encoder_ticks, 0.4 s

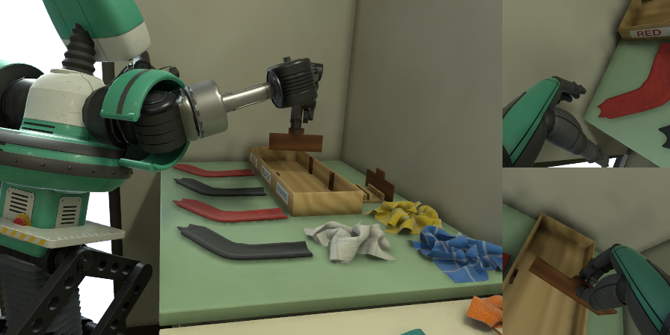R joints -51 136 68 63 113 -56 -11, 714 -287 154, -1 0 -100, 91 42 -1, 0, tips 15 39 124, 24 53 125, 5 52 125, -10 43 56, -22 42 51. L joints 77 26 -40 118 39 -115 52, 532 87 160, 0 0 -100, -100 0 0, 96, tips 15 12 123, 21 -106 124, 4 -106 125, -13 -107 122, -28 -104 102. Torso joints 131. Base. Camera -527 -700 377, 88 40 -26, 43 -90 4
1466,3591,2820,2765,3337,1409,1926,0,15,39,124,24,53,125,5,52,125,-10,43,56,-22,42,51,2921,2347,1592,3390,2486,738,2643,96,15,12,123,21,-106,124,4,-106,125,-13,-107,122,-28,-104,102,131,0,0,2048

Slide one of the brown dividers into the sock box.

1427,3613,2866,2716,3401,1375,1773,0,17,65,112,21,41,119,5,37,116,-11,42,56,-22,42,51,2921,2347,1592,3390,2487,739,2643,96,15,12,123,21,-106,124,4,-106,125,-13,-107,122,-28,-104,102,131,0,0,2048
